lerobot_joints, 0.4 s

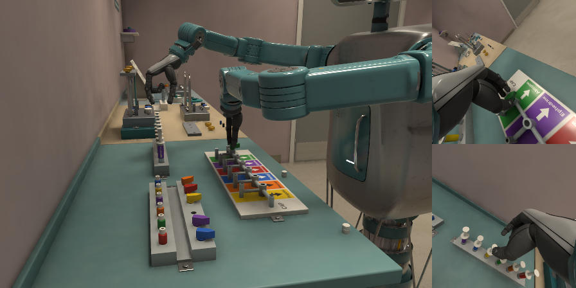R joints 107 45 -86 87 81 -63 45, 632 -195 194, -2 24 -97, 100 10 0, 21, tips 15 22 124, 15 72 125, 6 44 74. L joints 92 -2 -88 83 87 -55 -8, 418 -176 66, 0 0 -100, 3 100 0, 17, tips 15 -31 125, 24 -64 125, 6 -62 126. Torso joints 251. Base. Camera 573 833 335, -10 -96 -26, -99 10 0
{"right_j1.pos": 107.4, "right_j2.pos": 44.8, "right_j3.pos": -86.0, "right_j4.pos": 87.3, "right_j5.pos": 80.9, "right_j6.pos": -62.7, "right_j7.pos": 44.6, "right_grip.pos": 22, "right_thumb_x.pos": 15.4, "right_thumb_y.pos": 21.9, "right_thumb_z.pos": 124.5, "right_index_x.pos": 15.3, "right_index_y.pos": 72.2, "right_index_z.pos": 125.4, "right_middle_x.pos": 6.0, "right_middle_y.pos": 43.7, "right_middle_z.pos": 74.5, "left_j1.pos": 92.1, "left_j2.pos": -1.7, "left_j3.pos": -87.9, "left_j4.pos": 83.1, "left_j5.pos": 86.9, "left_j6.pos": -54.5, "left_j7.pos": -8.5, "left_grip.pos": 18, "left_thumb_x.pos": 15.0, "left_thumb_y.pos": -31.1, "left_thumb_z.pos": 124.5, "left_index_x.pos": 23.9, "left_index_y.pos": -64.1, "left_index_z.pos": 125.2, "left_middle_x.pos": 5.7, "left_middle_y.pos": -62.2, "left_middle_z.pos": 125.9, "t1.pos": 251.4, "forward.pos": 0.0, "left.pos": 0.0, "turn_left.pos": 0.0}

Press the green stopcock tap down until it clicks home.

{"right_j1.pos": 107.4, "right_j2.pos": 44.9, "right_j3.pos": -86.0, "right_j4.pos": 87.4, "right_j5.pos": 80.9, "right_j6.pos": -62.6, "right_j7.pos": 44.5, "right_grip.pos": 22, "right_thumb_x.pos": 15.5, "right_thumb_y.pos": 21.5, "right_thumb_z.pos": 124.5, "right_index_x.pos": 15.0, "right_index_y.pos": 72.5, "right_index_z.pos": 125.4, "right_middle_x.pos": 5.9, "right_middle_y.pos": 43.7, "right_middle_z.pos": 74.6, "left_j1.pos": 92.5, "left_j2.pos": 1.9, "left_j3.pos": -86.1, "left_j4.pos": 84.8, "left_j5.pos": 88.7, "left_j6.pos": -56.3, "left_j7.pos": -11.0, "left_grip.pos": 29, "left_thumb_x.pos": 14.9, "left_thumb_y.pos": -25.7, "left_thumb_z.pos": 124.7, "left_index_x.pos": 23.9, "left_index_y.pos": -68.1, "left_index_z.pos": 125.2, "left_middle_x.pos": 6.7, "left_middle_y.pos": -68.6, "left_middle_z.pos": 125.2, "t1.pos": 251.4, "forward.pos": 0.0, "left.pos": -0.2, "turn_left.pos": 0.0}
